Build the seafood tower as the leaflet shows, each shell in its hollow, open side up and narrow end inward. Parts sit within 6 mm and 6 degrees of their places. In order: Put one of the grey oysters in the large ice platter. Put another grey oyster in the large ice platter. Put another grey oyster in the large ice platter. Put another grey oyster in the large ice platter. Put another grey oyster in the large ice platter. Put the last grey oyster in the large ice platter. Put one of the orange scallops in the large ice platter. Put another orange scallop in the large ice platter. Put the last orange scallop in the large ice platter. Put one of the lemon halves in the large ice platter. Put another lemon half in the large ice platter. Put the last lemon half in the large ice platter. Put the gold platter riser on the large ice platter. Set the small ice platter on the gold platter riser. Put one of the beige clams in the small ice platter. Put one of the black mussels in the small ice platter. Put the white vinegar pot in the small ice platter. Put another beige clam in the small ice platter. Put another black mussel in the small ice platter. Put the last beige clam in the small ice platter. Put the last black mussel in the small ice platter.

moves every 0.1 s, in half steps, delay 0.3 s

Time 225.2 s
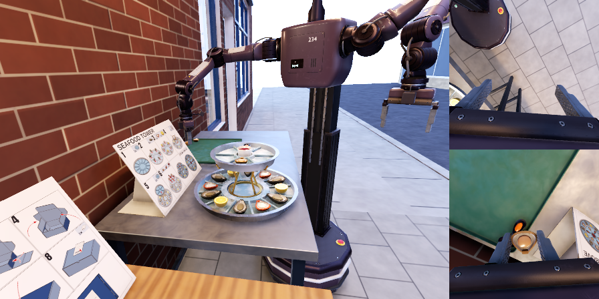C519 R450589545500600501559501420043e487481596 L646554439500600500570500429110e692433469

R567456406498430499500e492474437
R567454406501432498500e494476429
R567454406501432498500e497478428
R566456403500432500500e501476423
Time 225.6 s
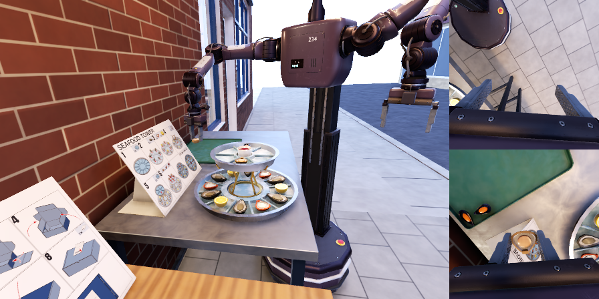C519 R462580526499600500590501456043e485476586 L646554439500600500570500429110e692433469

R568458404500432500500e508470413
R568462404498430499500
R564474407498432499500
R562486412500436500500
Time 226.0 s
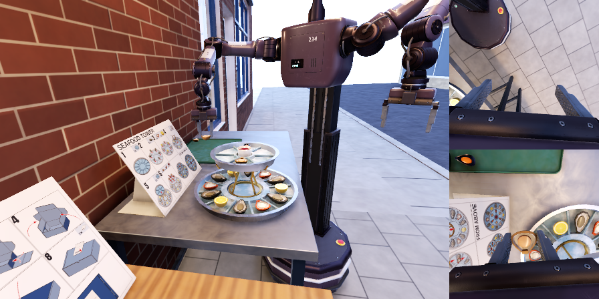C519 R477571504500600500600500507043e486470569 L646554439500600500570500429110e692433469

R554494424500444500500
R545500437498452499500
R534510452498464499500e526498446
R524522469498474499500
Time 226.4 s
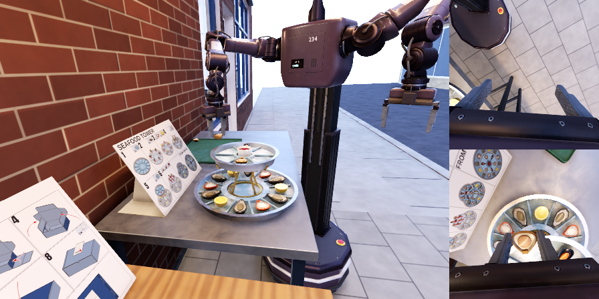C519 R493566481500600501581500559043e491468550 L646554438500600500570500429110e692433470

R511536485
R503546499499496502500
R499538502
R501524503500500500510
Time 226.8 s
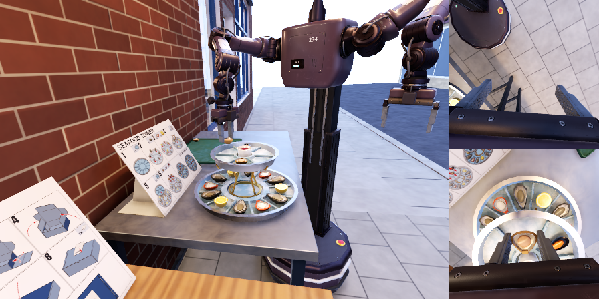C519 R498570473500600500567500575043e495469541 L646554438500600500570500429110e692433470

R501510503500500500508
hold
hold
R500500504
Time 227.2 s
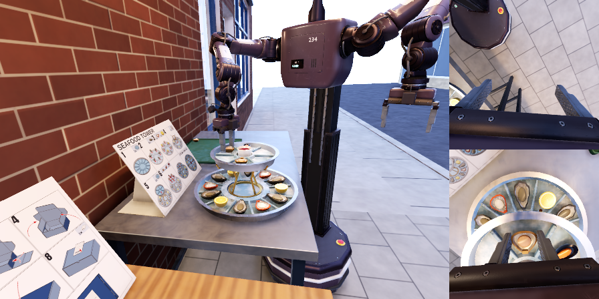C519 R498577473500600500566500575044e495473539 L646554438500600500570500429110e692433470

hold
hold
hold
hold
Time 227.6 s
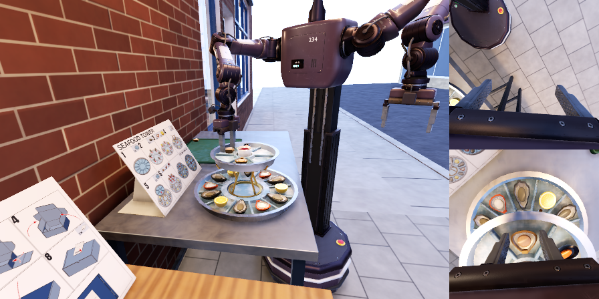C519 R498577473500600500566500575051e495473539 L646554438500600500570500429110e692433470

hold
hold
hold
R497498505
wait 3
R501486503
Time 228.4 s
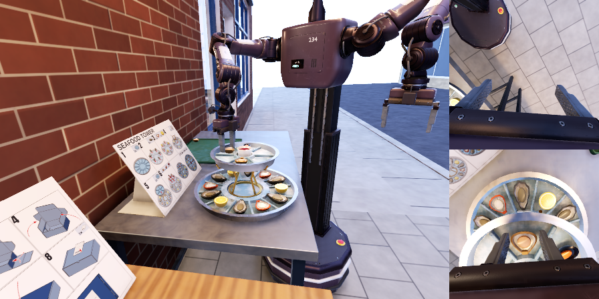C519 R498577473500600500566500575051e495473540 L646554438500600500570500429110e692433470

R500472504498500499496
R495458511
R487454523501498498500
R470472544501494498500
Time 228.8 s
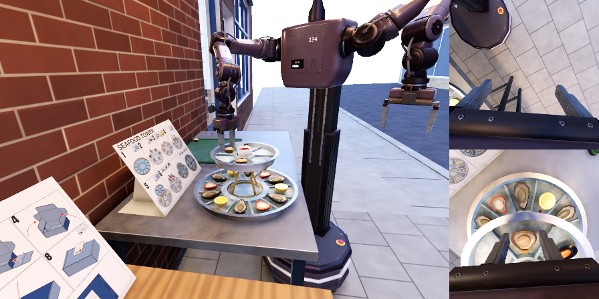C519 R498573474500600499566501575051e495471541 L646554438500600500570500429110e692433470

R456498565500490500500
R441514587500486500500e475492566
R431518598500484500500e477490577
R429520603500484500500
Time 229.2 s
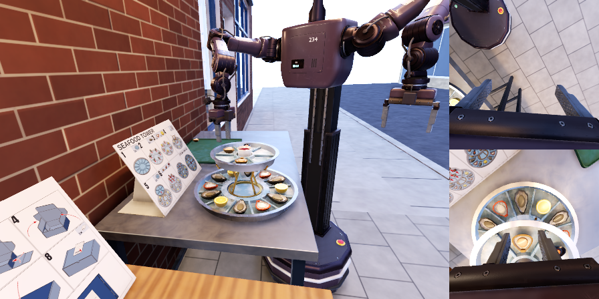C519 R492569482500600500563500578047e491467550 L646554438500600500570500429110e692433470

R429522603500484500500e482518584
R430522602500484500500e487528584
R429522603500484500500e494528579
R429522603500484500500e499526572
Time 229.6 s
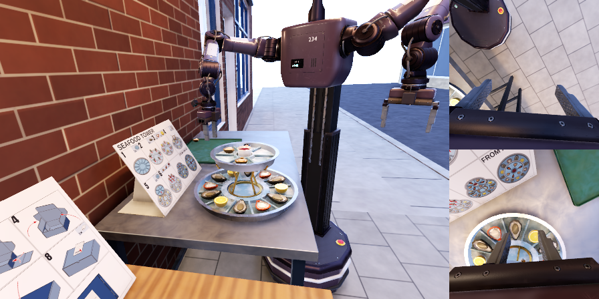C519 R474574507501600499551500586047e486468569 L646554439500600500570500429110e692433470

R429522603500484500500e502528570
R429522603499484502500
R430522602501484503500e508522548
R431522598502486501500
